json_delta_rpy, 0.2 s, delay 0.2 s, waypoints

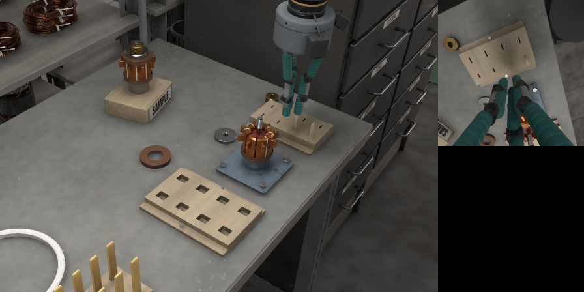R 548 1 85, 0 0 -100, -96 -26 0, 12. Camera 247 849 689, 37 -69 -62, -86 -50 4

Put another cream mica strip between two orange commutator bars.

{"arm": {"position": {"x": -5.9, "y": -17.2, "z": -12.9}, "rotation": {"roll": 0.1, "pitch": 0.0, "yaw": 8.0}}}
